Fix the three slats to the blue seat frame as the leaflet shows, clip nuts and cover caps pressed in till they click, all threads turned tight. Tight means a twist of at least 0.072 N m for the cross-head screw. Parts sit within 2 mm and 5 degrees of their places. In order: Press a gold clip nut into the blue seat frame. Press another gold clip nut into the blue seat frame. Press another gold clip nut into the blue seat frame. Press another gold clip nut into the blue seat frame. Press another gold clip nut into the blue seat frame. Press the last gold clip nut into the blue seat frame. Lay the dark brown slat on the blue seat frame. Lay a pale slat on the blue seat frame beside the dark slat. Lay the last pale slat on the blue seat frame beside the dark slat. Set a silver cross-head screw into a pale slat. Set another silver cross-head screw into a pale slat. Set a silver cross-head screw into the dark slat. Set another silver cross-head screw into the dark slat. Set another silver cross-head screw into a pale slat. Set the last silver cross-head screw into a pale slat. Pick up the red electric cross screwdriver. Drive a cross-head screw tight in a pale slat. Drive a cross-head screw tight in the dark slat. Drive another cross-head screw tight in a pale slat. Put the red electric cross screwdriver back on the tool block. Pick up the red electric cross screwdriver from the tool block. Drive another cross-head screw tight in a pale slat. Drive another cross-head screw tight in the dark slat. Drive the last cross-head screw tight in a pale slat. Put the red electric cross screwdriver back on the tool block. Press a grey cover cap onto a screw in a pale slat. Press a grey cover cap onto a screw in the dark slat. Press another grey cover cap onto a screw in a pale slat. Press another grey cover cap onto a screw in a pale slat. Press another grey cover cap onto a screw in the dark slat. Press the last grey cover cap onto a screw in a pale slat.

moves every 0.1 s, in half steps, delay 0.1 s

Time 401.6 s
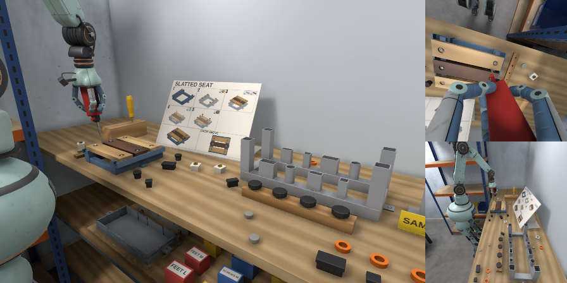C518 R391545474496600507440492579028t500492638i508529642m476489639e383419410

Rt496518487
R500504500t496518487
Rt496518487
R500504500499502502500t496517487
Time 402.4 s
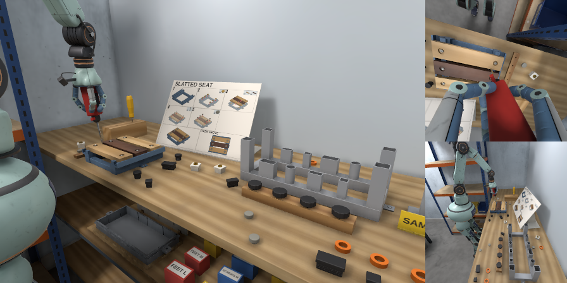C518 R391545474496600507441492580028t500492638i508529642m476489639e383419410

Rt496518487
Rt496517487
Rt496517487
R499502502500502500500t496517487
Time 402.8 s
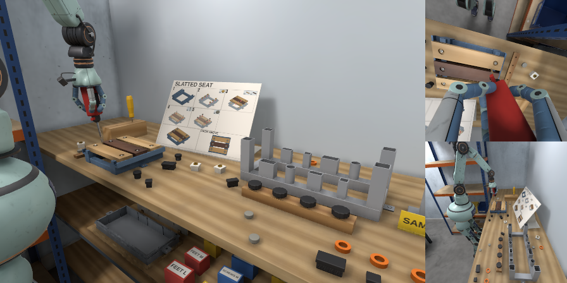C518 R391545474496600507442492581028t500492638i508529642m476489638e383419410

Rt496518487
R500502500t496518487
Rt496518487
Rt496518487
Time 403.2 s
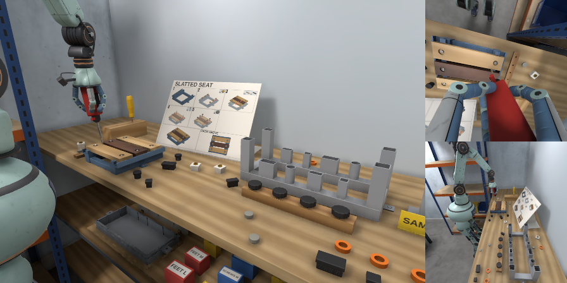C518 R391545474496600507443492581028t500492638i508529642m476489639e383419410

Rt496518487
Rt496518487
Rt496518487
Rt496518487
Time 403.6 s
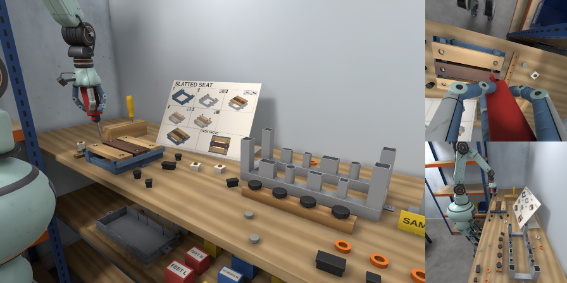C518 R391545474496600508443492581028t500492638i508529642m476489639e383419410

R500504500501502503500t496518487
Rt496518487
Rt496517487
R499502502t496517487
